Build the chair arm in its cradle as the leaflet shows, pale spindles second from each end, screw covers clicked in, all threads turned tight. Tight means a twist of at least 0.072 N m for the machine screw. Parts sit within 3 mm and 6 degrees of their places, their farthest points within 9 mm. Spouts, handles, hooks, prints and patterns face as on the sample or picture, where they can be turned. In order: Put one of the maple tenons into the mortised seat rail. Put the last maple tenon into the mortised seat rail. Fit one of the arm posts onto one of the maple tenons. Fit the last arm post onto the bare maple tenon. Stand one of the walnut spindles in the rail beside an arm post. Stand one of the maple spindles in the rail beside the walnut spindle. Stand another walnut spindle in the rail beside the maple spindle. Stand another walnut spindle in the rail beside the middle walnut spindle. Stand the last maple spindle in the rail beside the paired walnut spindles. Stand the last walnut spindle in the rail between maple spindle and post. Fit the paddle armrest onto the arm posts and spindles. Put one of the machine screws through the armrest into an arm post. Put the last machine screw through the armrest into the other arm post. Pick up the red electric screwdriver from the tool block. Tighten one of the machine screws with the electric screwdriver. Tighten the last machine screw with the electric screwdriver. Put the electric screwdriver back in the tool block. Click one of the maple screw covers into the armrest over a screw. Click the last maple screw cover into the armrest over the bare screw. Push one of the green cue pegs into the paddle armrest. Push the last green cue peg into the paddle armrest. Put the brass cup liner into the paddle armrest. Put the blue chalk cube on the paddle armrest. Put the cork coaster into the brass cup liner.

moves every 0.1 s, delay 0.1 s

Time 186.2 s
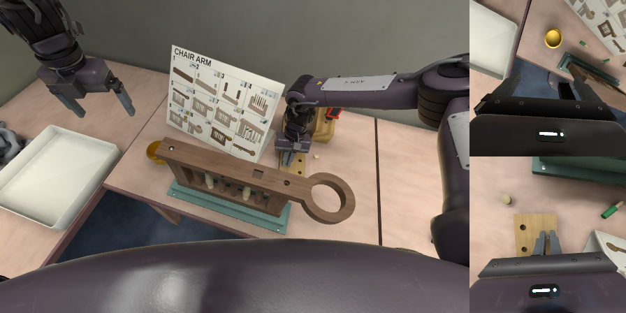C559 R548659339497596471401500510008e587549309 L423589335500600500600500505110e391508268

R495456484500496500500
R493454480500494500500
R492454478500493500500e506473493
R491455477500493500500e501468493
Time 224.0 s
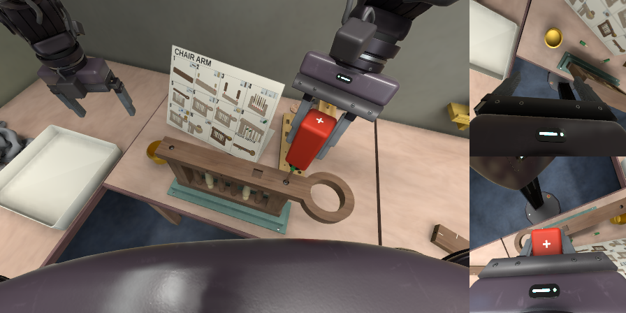C559 R529567296476591466418500558042e609503271 L423589335500600500600500505110e391508269

R501508498
hold
hold
hold
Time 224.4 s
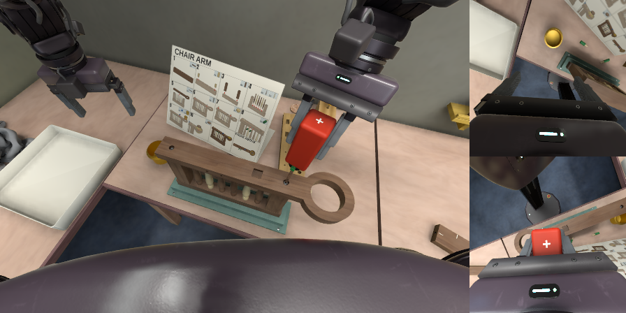C559 R530567296476591466418500558042e609503271 L423589335500600500600500505110e391508269

hold
hold
hold
hold
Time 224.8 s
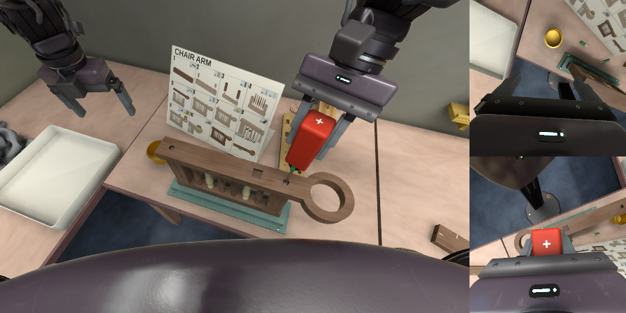C559 R530567296476591466418500558042e610503271 L423589335500600500600500505110e391508269

hold
R501507498
hold
hold
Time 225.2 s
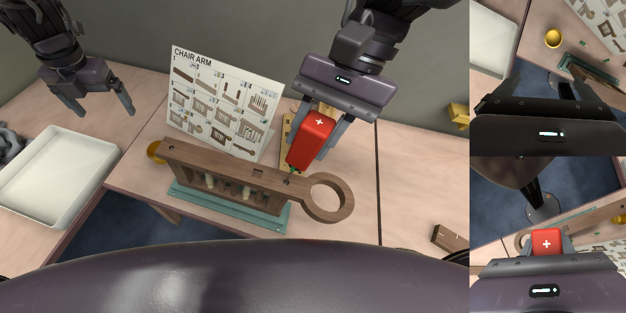C559 R530567296476591466418500558042e610503271 L423589335500600500600500505110e391508269

hold
hold
R500506498
hold
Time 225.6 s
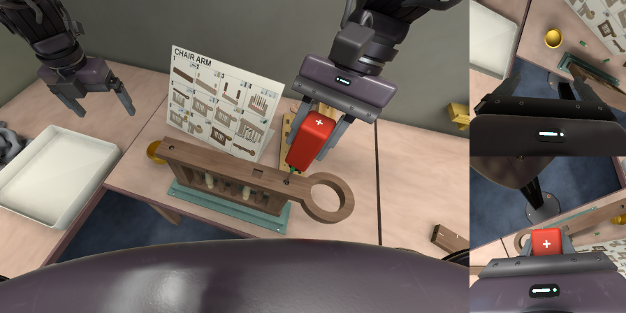C559 R530567296476591466418500558042e610503271 L423589335500600500600500505110e391508269

hold
hold
hold
hold
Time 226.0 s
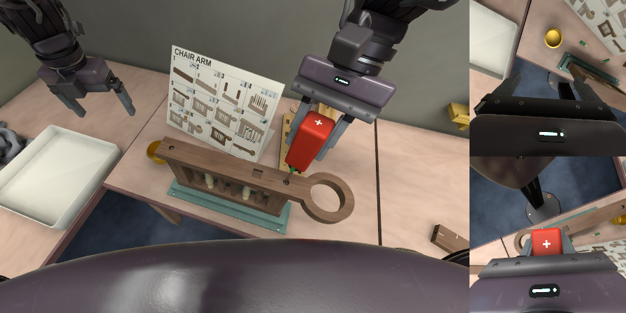C559 R529568295476591465418500557042e609503271 L423589335500600500600500505110e391508269

hold
hold
R501503498
R501499498
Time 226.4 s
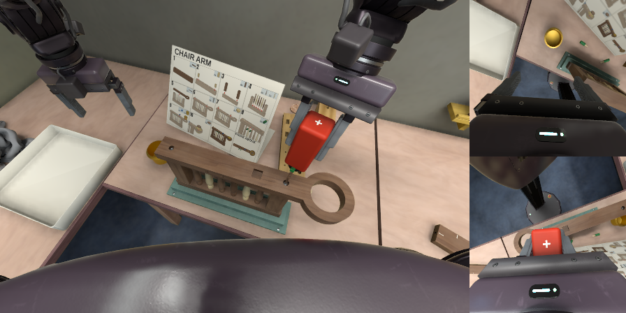C559 R529568295477591465417500556042e609502271 L423589335500600500600500505110e391508269

R501498498
R501498498500501501500
R501498498500497501500
R501498498500494500500
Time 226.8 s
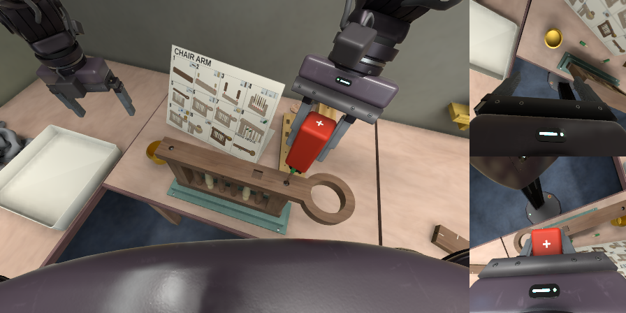C559 R530567295477591465417500555042e609503270 L423589335500600500600500505110e391508268

R501498498500493500500
R501498498500493500500
R500498498500495500500e492492501
R500498499e494494500
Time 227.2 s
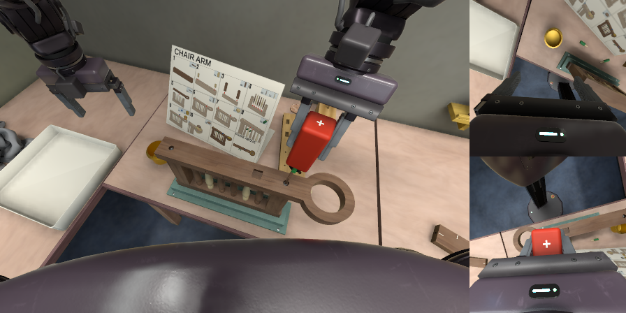C559 R530567295480591463411500546042e607500271 L423589335500600500600500505110e391508269

R501495499500499500500
R501492499
R500494498
hold
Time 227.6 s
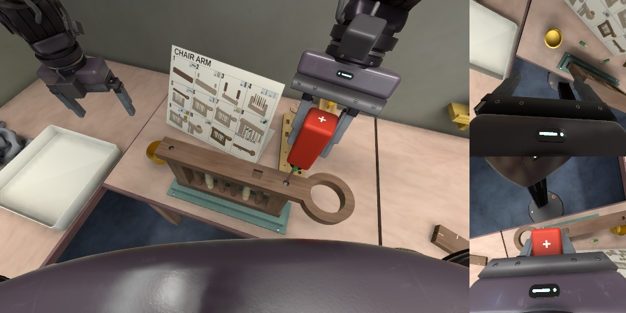C559 R530565295481591462411500545042e605498270 L423589335500600500600500505110e391508269

hold
hold
R502488502500501500500
R504478508500503501500
R510482524501509502500
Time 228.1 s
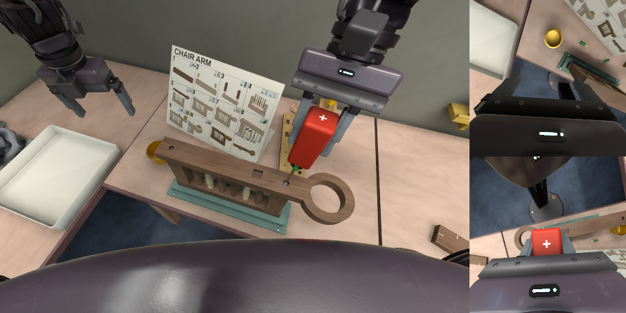C559 R530563295481591462411500546042e605497270 L423589335500600500600500505110e391508269

R516493539502515502500
R521502545501517501500e498501505
R524508545501517501500e499503507
R525514542501518500500e503509509
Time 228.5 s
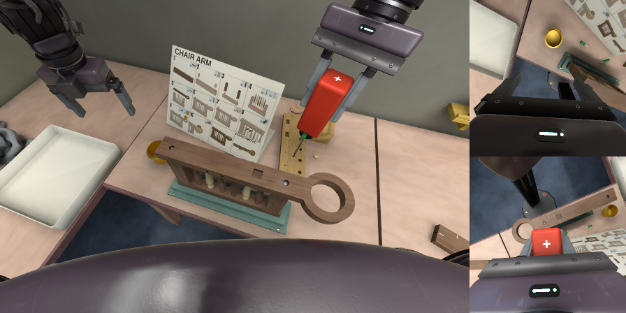C559 R536559310471590468422497562042e604497270 L423589335500600500600500505110e391508269

R525518538501518500500e505512511
R526522535501518500500e506514511
R527525534500518500500e506515512
R527526535500518499500
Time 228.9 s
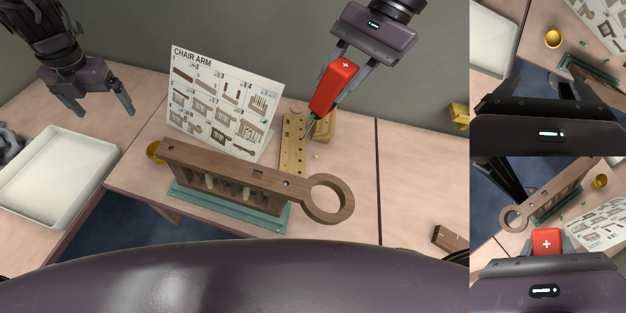C559 R547567328464590478441496581042e607501273 L423589335500600500600500505110e391508268

R528526536500518499500
R528525536500518500500
R528524536500518500500e502520518
R528523536500518499500
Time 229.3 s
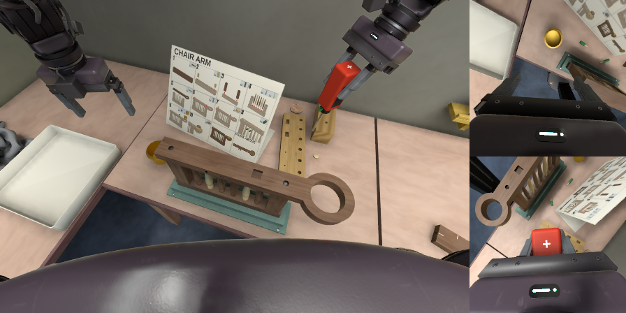C559 R559579344459590487465497594042e609508278 L423589335500600500600500505110e391508268

R529522536500518499500
R529522536500518500500e496521520
R528522535500518500500e494523522
R529523535499518500500e491524523
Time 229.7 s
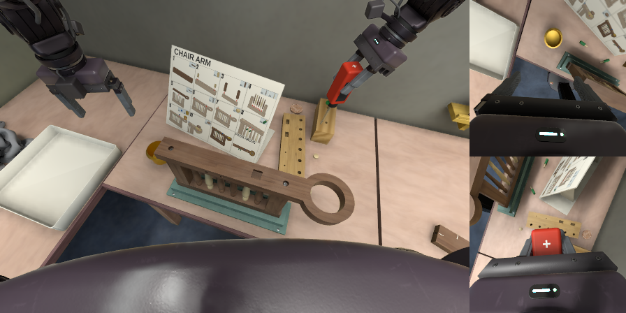C559 R572589361458591498491498600042e609517285 L423589335500600500600500505110e390508268

R529523534500518500500
R528524533500518500500
R526524530500517500500
R519523521500513499500
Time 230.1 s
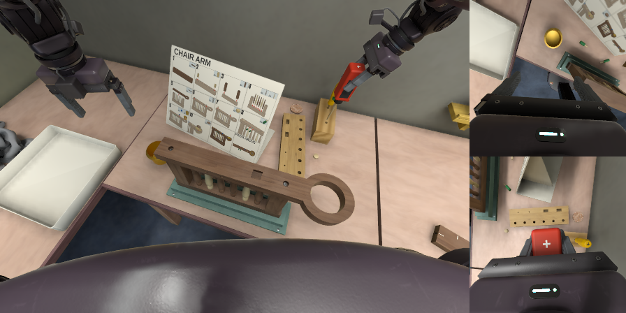C559 R585600377458590508519500598042e605526293 L423589335500600500600500505110e390508268

R510520511500507499500
R503510503
hold
hold
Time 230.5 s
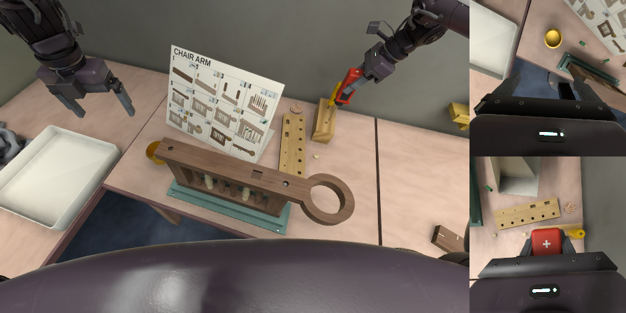C559 R591609383460591513531500595042e602532298 L423589334500600500600500505110e390508267

hold
R499499498
hold
hold
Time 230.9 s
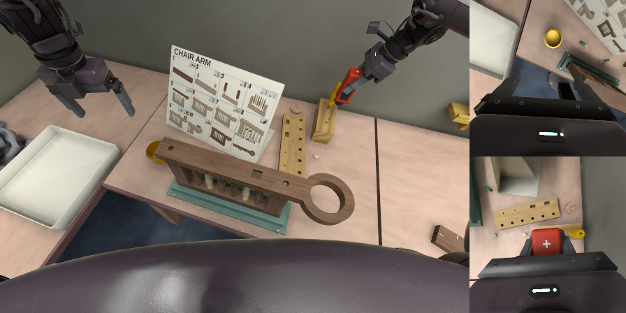C559 R591609384460591513531500595042e602532298 L423589335500600500600500505110e390508268

hold
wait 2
R498497497
R497497497
hold
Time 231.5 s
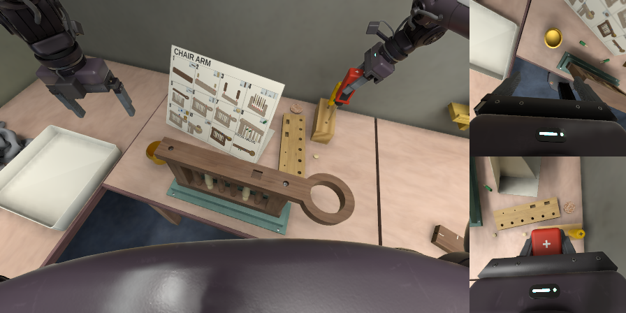C559 R591609383460591513531500595042e602532298 L423589335500600500600500505110e390508268

hold
hold
R499504499500501501500
R499510500
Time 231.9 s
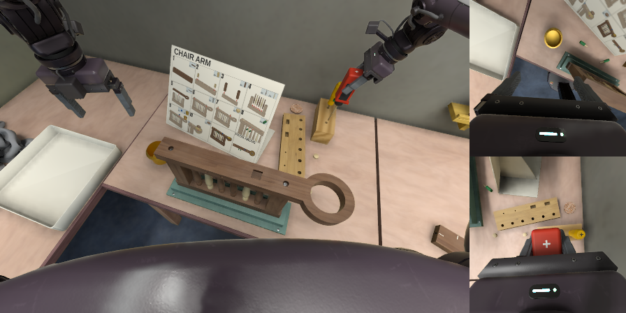C559 R590609384460591513531500595042e602532298 L423589335500600500600500505110e390508268

R499512499
R499508498
R499504497
hold
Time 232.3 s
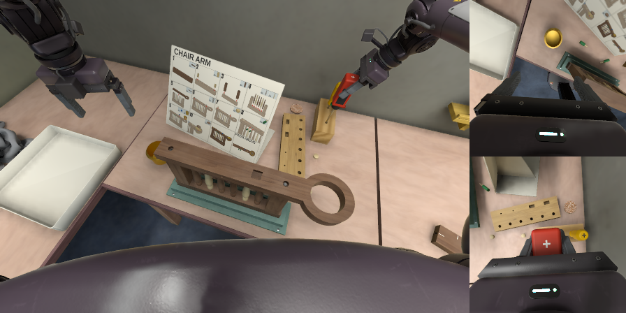C559 R590614384460591513531500595042e602535298 L423589335500600500600500505110e390508268

hold
hold
R499507498
R499517498
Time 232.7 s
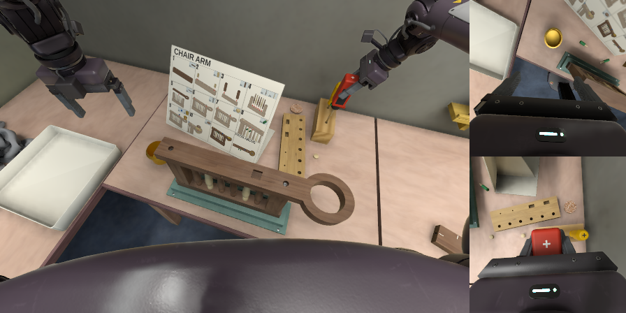C559 R590614384460591513532500595042e602535298 L423589335500600500600500505110e390508268

R499524498
R499525498
R499520497
R499512497
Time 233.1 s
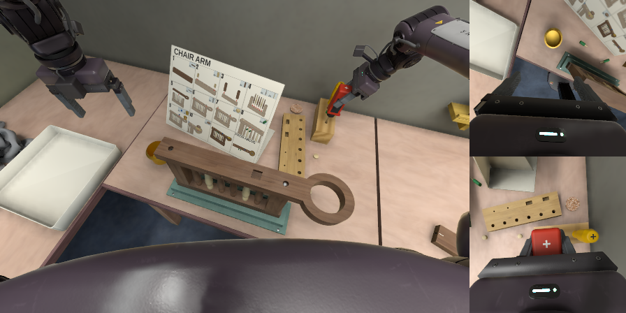C559 R590626384460591513531500595042e602541300 L423589335500600500600500505110e390508268

R499504497
hold
hold
hold
R498499497500500500518
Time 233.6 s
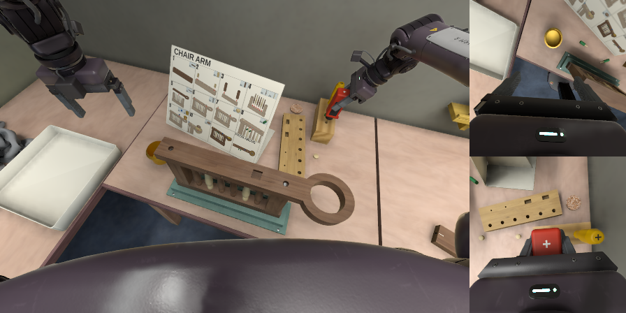C559 R590628384460591513531500595042e602543300 L423589335500600500600500505110e390508268

hold
hold
R499498498
hold
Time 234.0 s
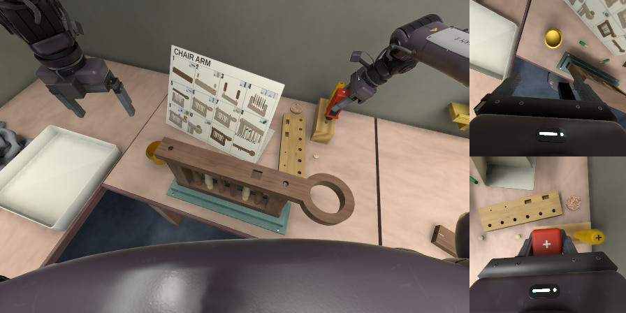C559 R590628384460591514531500595053e602543300 L423589335500600500600500505110e390508268

hold
R504495496
R513485493
R522477487
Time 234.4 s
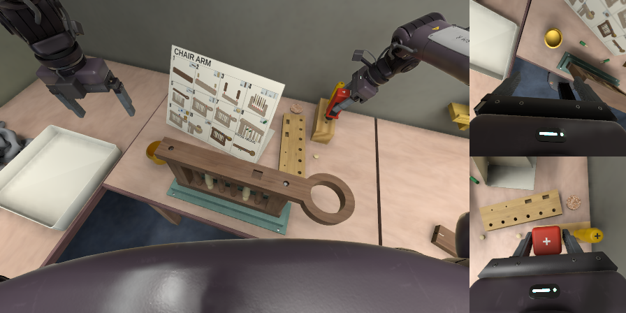C559 R592627383460591513531500595060e602542300 L423589335500600500600500505110e390508268

R529474479500499499500
R523487470500496497500e517494484
R506508462499492494500
R492526460498490493500
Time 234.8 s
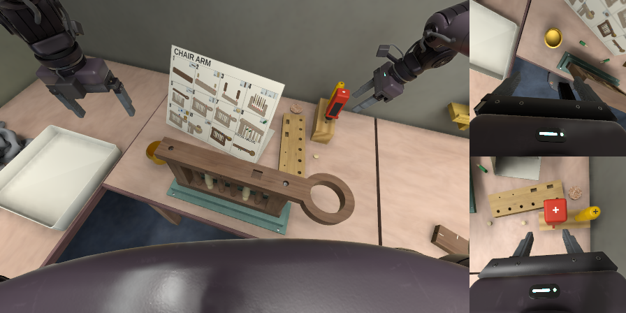C559 R602620374462592512527499596060e609537293 L423589335500600500600500505110e390508268

R484535465498489494500
R479540471499488496500
R477541475499487496500
R477542479499486496500
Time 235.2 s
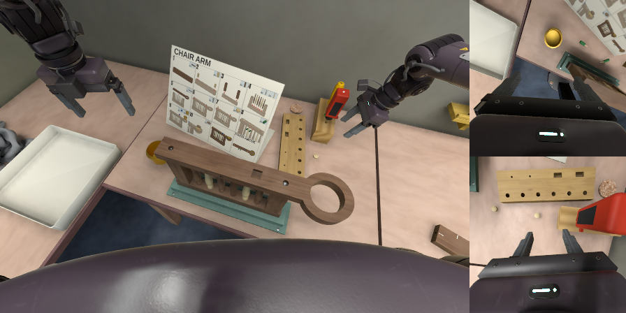C559 R595636360469595504510499600060e616541286 L423589335500600500600500505110e390508268

R477543483500485496500
R479538487500486496500
R483529491500489497500
R489518495501493498500
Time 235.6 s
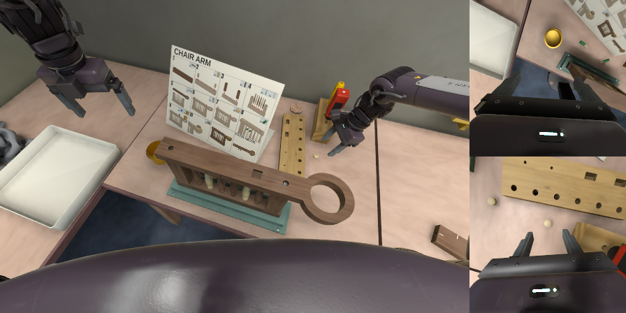C559 R585654353475597497488500599060e614547290 L423589335500600500600500505110e390508268

R495507497
R499500498
R501499499500500500500
hold
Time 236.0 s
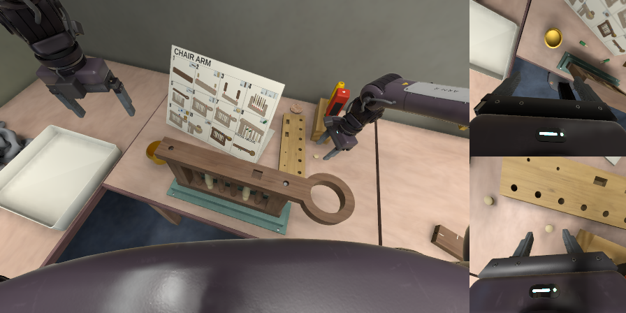C559 R583657352476597497484500599060e612549291 L423589335500600500600500505110e390508268

hold
R499499499
hold
hold
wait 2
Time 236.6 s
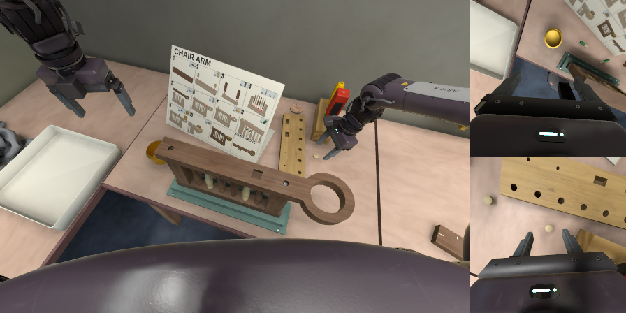C559 R583658353476597496484500599060e612549292 L423589335500600500600500505110e390508268

R500499500
hold
R500499499
R500499499
hold
R499501499
R496510499
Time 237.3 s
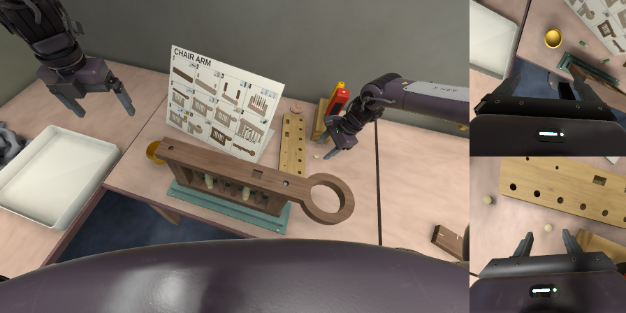C559 R584657353476597496484500599060e612549292 L423589335500600500600500505110e390508268

R493520499
R493522499
R494519498
R496510499
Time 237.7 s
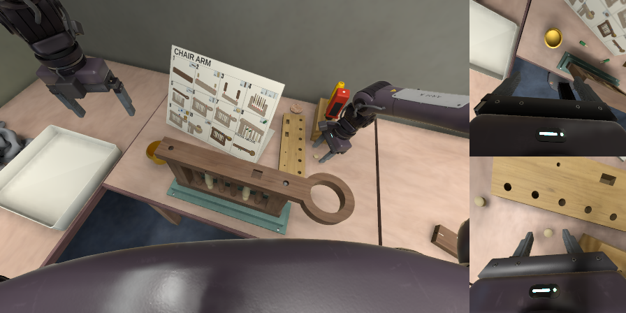C559 R581665353476597496484500599060e609553294 L423589335500600500600500505110e390508268

R499503498
R500499499
hold
R500499499500500500460
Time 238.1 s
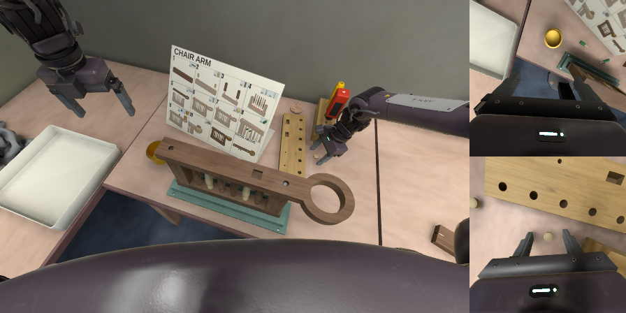C559 R581668353476597496484500599060e608555295 L423589335500600500600500505110e390508268

R500499499500500500460
R499499499500500500460
R499499499500500500460
R500499499500500500460
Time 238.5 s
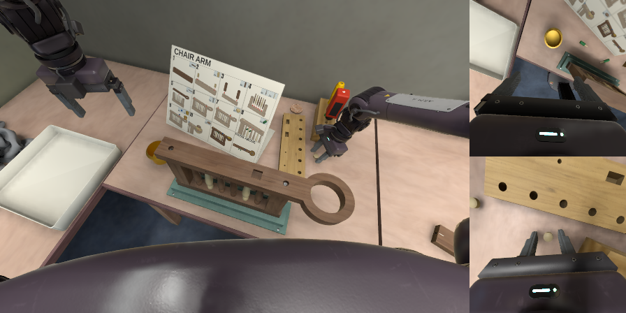C559 R580668353476597496484500599034e608555295 L423589335500600500600500505110e390508268

hold
hold
hold
R499497499
R498485498500499500500
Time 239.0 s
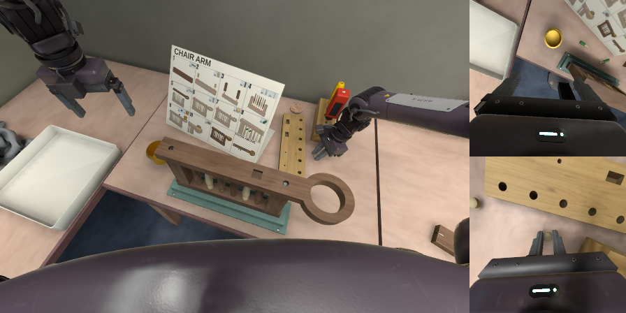C559 R581668353476597496484500599018e608555295 L423589335500600500600500505110e390508268

R497472496500497500500
R490462489500492500500
R482457482500486500500
R478457478500482500500
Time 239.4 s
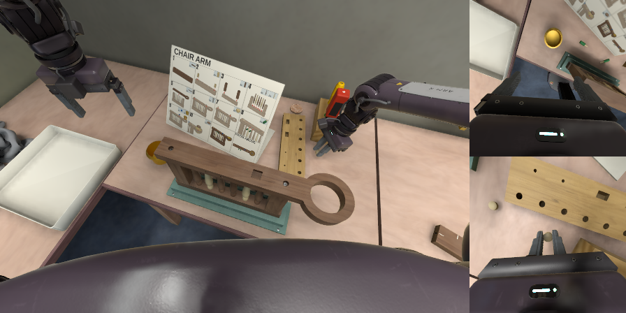C559 R577655350476597494475499597018e611549292 L423589335500600500600500505110e390508268

R478459476499482500500
R477461474499482500500
R476463473499482500500
R475465471500482500500
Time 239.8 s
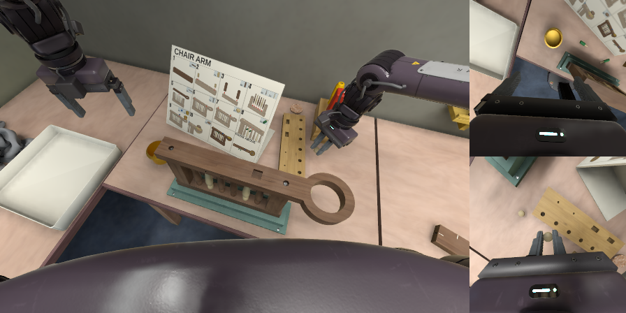C559 R567637339479597488449500586018e615541287 L423589335500600500600500505110e391508268

R474467470500482500500
R474467469499481500500e496483501
R474467469499481500500e493481503
R474467469499482500500e492479503
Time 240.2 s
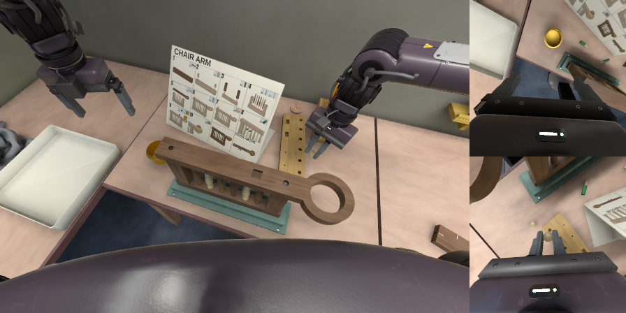C559 R556622327484597483427500569018e616534285 L423589335500600500600500505110e390508268

R474466469499482500500e490476503
R474466469500482500500e487472502
R474466469500482501500e486471501
R474467469499482501500e483469501
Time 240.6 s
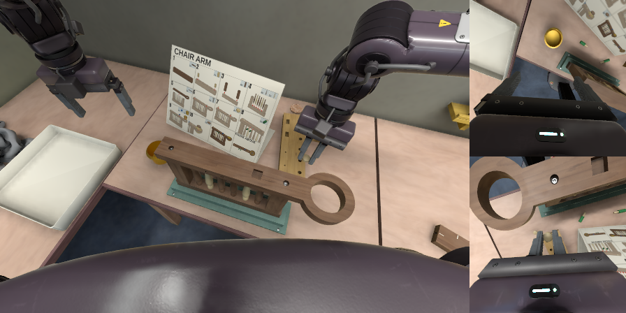C559 R545607313489597479411500546018e612523285 L423589335500600500600500505110e391508268

R475471469499482500500e481469501
R476479470499482500500e481477503
R478487473499483501500e483486506
R484500480500488501500
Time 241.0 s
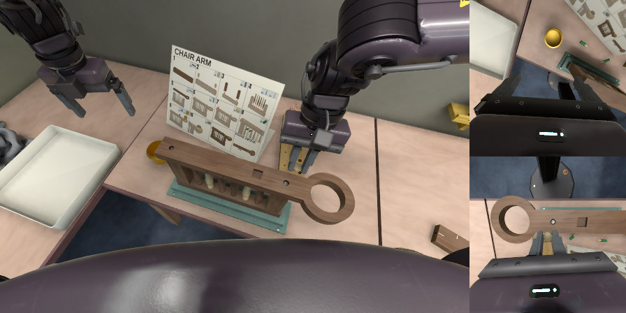C559 R535597300496597477402500520018e605511285 L423589335500600500600500505110e391508269

R491510488500493500500
R497509494
R500503498500499501500
hold
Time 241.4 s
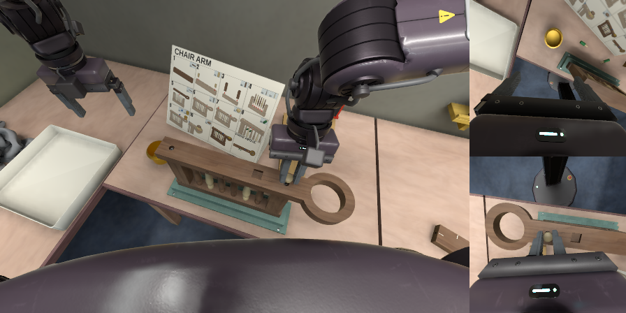C559 R531599296498597476401500510018e601510288 L423589335500600500600500505110e391508269

hold
hold
hold
hold
hold
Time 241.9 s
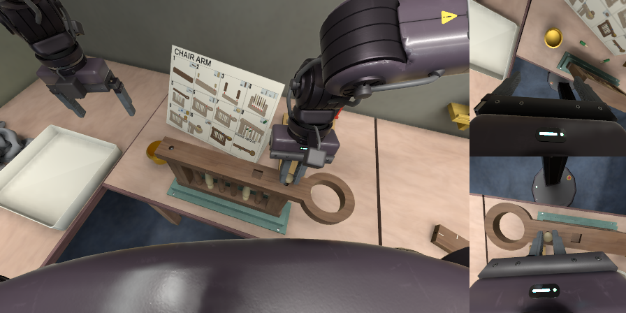C559 R531599296497597476400500510018e602510288 L423589335500600500600500505110e391508269

hold
R501500499
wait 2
R501508498
R501515498
R501515499
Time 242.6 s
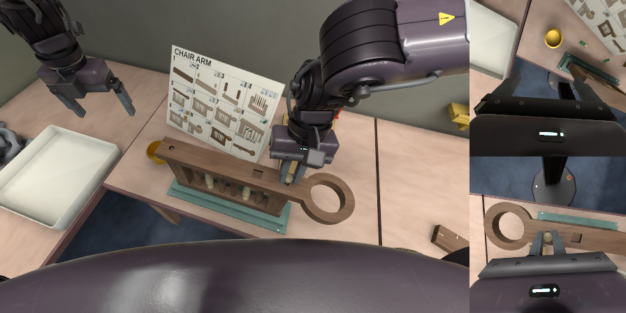C559 R531601296497597476400500510018e601511289 L423589335500600500600500505110e391508269

R501511499
R501506499501500500500
hold
hold
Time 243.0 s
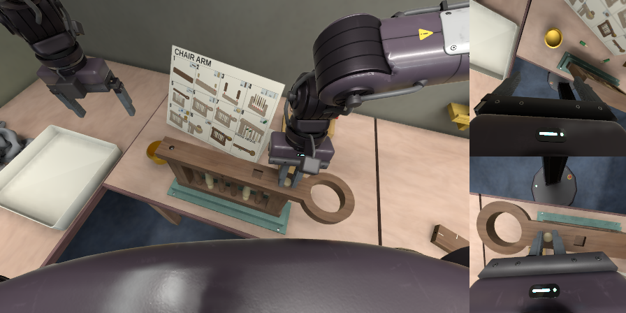C559 R531605296497597476400500510018e601513291 L423589335500600500600500505110e391508269

hold
R501512499
R501517499
R501517499
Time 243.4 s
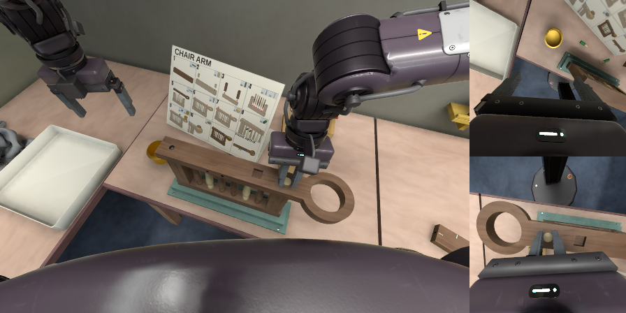C559 R531605296498597476400500510018e601513291 L423589335500600500600500505110e391509270

hold
R501512499
R501507499
R501506498
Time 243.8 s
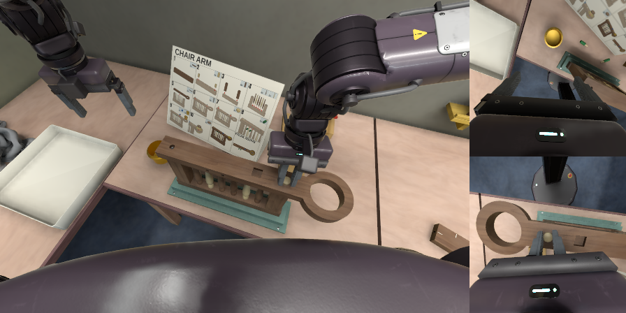C559 R531605297498597477400500510018e601513292 L423590336500600500600500505110e391509271

hold
hold
hold
hold
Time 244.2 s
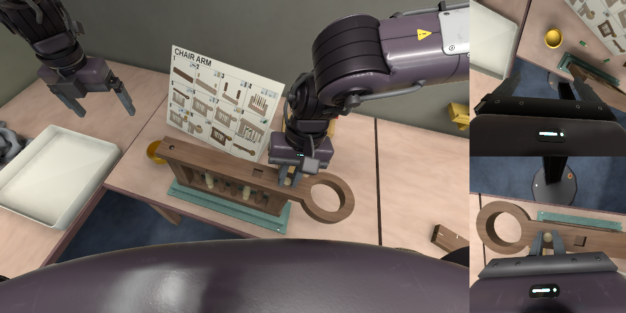C559 R531605296498597477400500510018e601513291 L423589335500600500600500505110e391508269

R501502499
R501498499
Re499496498
R501498498
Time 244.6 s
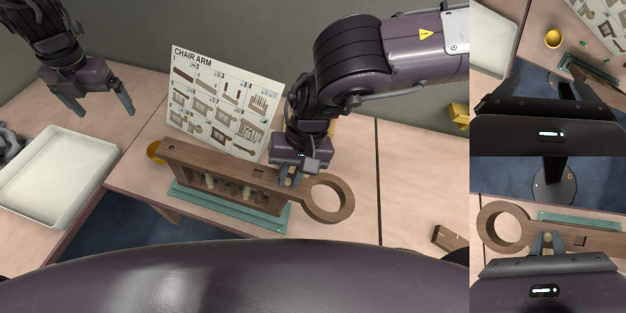C559 R531604296498597476400500510018e601513290 L423589335500600500600500505110e391508269

hold
hold
hold
hold
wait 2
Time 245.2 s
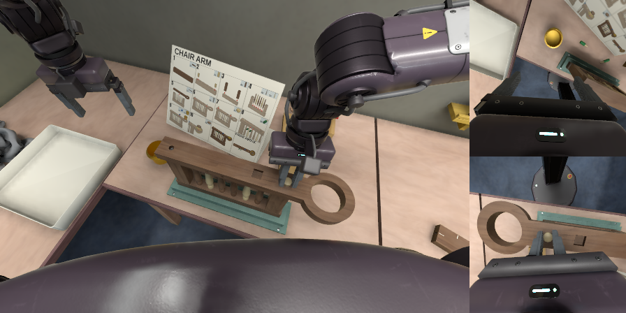C559 R531604296497597476400500510018e601512290 L423589335500600500600500505110e391508269

R501500499500500500516
hold
hold
hold
hold
